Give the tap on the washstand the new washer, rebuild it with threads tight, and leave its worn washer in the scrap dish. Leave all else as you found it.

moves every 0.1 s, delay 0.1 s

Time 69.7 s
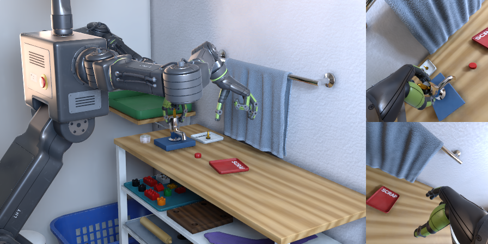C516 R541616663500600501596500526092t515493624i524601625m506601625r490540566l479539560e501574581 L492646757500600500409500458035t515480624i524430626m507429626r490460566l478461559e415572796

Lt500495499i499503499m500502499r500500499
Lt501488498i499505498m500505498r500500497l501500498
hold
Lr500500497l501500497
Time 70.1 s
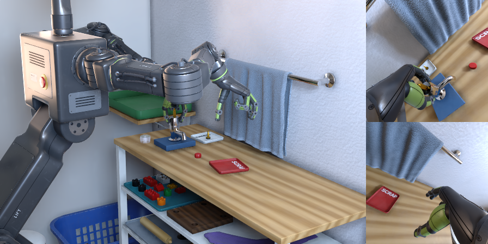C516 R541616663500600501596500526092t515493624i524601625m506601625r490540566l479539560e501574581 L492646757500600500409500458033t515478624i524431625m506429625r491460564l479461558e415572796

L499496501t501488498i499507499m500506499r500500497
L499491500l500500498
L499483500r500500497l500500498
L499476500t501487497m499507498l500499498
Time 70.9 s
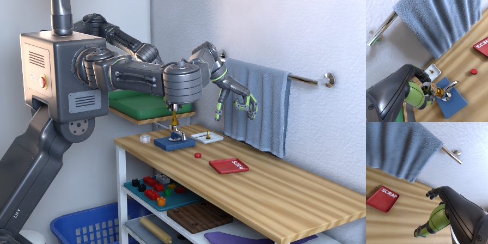C516 R541616663500600501596500526092t515493624i524601625m506601625r490540566l479539560e500574581 L492628759500600500409500459033t515478624i524431625m506430625r490459557l478459552e411561797

L481500536t501485497r500499499
L477514543
L478528539r500498499
L483538530t501484496i499509498m500508497e480519507
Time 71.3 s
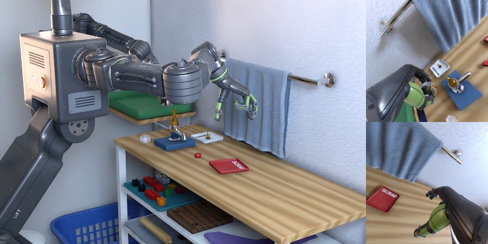C516 R541616663500600500596500526092t515493624i524601625m506601625r490540566l479539560e501574581 L483634775500600500409500459033t515478624i524431625m506430625r490458556l478458551e396566802

L490545518t501483496e494519503
L495548507
L497546501i498509498
L499539500
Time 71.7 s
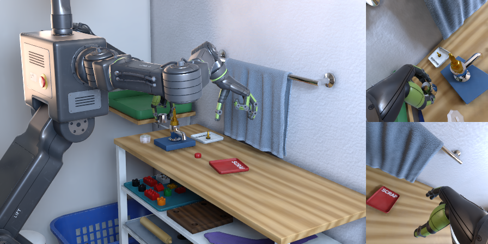C516 R541616663500600500596500526092t515493624i524601625m506601625r490540566l479539560e500573581 L481654780500600500409500459032t515478624i524431625m506430625r490457556l478458551e395576803

L499532500
L499525499
L499517499
L499510500
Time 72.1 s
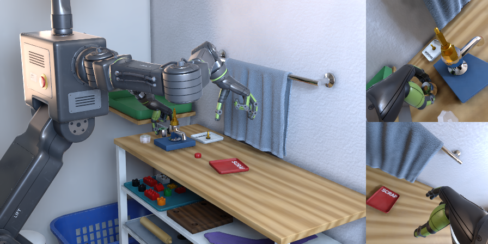C516 R541616663500600500596500526092t515493624i524601625m506601625r490540566l479539560e500573581 L481666780500600500409500458032t515478624i524431625m506430625r490457556l478458551e397584802

L499504500e504500499
L499501500
hold
hold
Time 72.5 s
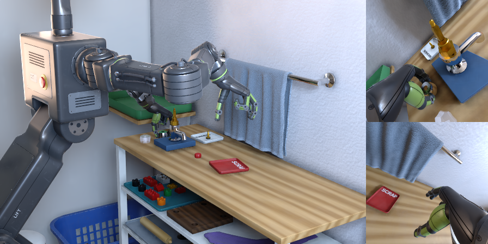C516 R541616663500600501596500526092t515493624i524601625m506601625r490540566l479539560e500574581 L481667780500600500409500458032t515478624i524431625m506430625r490457556l478458551e398584802

Lt500491498i500505499m500504499
Lt499500500i500501500m500501500
Lt500502500i500498500m500498500
L499499500t500504500i500495500m500496500
Lm500496500
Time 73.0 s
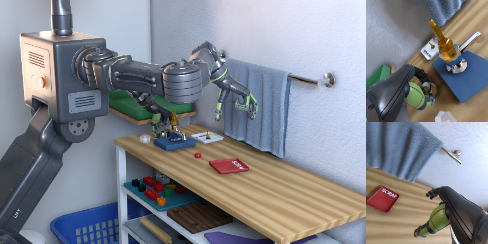C516 R541616663500600501596500526092t515493624i524601625m506601625r490540566l479539560e501574581 L481667780500600500409500458038t515481624i524429626m506428625r490457556l478458551e398584802

hold
Lt500499500i500498500r500500503l500500503
Lt500499500m500499500r500501504l500501503
Lr500502507l501502506
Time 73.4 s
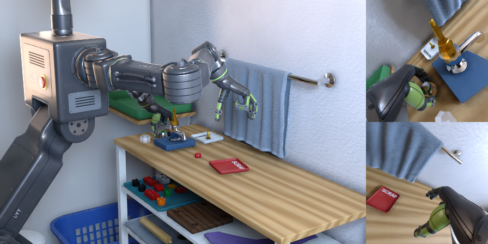C516 R541616663500600500596500526092t515493624i524601625m506601625r490540566l479539560e501574581 L481667780500600500409500458042t515482624i524425626m506425625r490458559l478459553e398584802

Ll500501503
R496500503500499500500 L499495500m501500500r500500503l500500503
R491502507500497500500 L499488500r500500502l500500502
R484504513500494500500 L499480500r500500502
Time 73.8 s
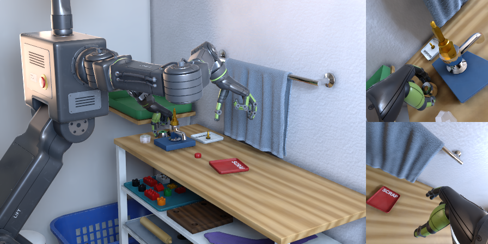C516 R539617665500600501596500528092t515493624i524601625m506601625r490540566l479539560e501574581 L481665780500600500409500458042t515482624i524425626m506425625r490459564l478460557e397583802

R479505519500492500500 L499473500
R474507525500490500500 L499464501500505500500r500501501l501500501
R469509530500488500500e515496518 L499457501500513500500
R466511532500486500500e517496522 L499454500500521501500
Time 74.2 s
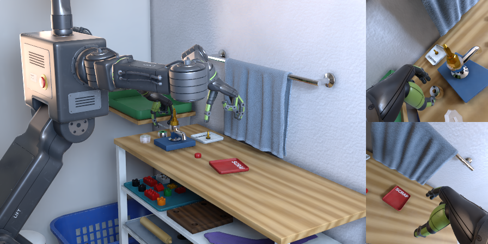C516 R529621675499600500591500542092t515493624i524601625m506601625r490540566l479539560e506573587 L481651780500600500406500467042t515482624i524425626m507425625r490460566l479460559e393574803

R466510531500486499500e518496524 L499455500500526501500l500501501e486461499
R467510529500487500500 L500457500499528500500e488464497
R470509527501488500500 L501462498499529500500
R473509525501489500500 L502470496500530500500
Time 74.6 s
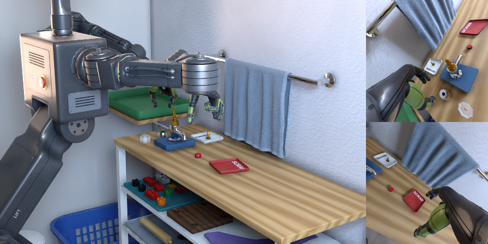C516 R515625688500600500581500559092t515493624i524601625m506601625r490540566l479539560e513572598 L481633780500600500400500507042t515482624i524425626m507425625r490460566l479461560e388560803

R474509524501490500500 L503476494500530500500e498514503
R471509527501489499500 L505484488500535501500e508531504
R466511532501486499500 L507494482500542501500e524530500
R462513535501484499500 L510501477500546500500
